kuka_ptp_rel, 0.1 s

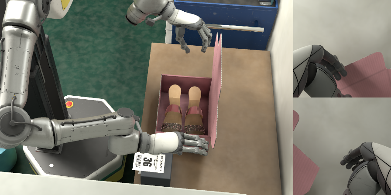R joints 1 74 -28 111 137 27 -55, 599 -466 1072, 69 17 -70, 72 -11 68, 91, tips 10 -2 134, 25 105 135, 6 104 135, -11 105 131. L joints 49 7 -64 110 -6 -95 85, 580 -152 1199, 32 -26 -91, -95 -3 -33, 39, tips 14 -22 134, 25 -77 135, 6 -77 136, -11 -77 132. Torso joints 944. Base. Camera 554 -1181 2315, -8 58 -81, 99 13 0

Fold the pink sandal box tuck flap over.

R: GRIP(90.9)
L: PTP_REL {A1 0.96, A2 0.32, A3 0.97, A4 -1.62, A5 0.57, A6 1.55, A7 -0.78}
L: GRIP(33.4)
L: SET_thumb({thumb_x 0.6, thumb_y -0.9, thumb_z 0.1})
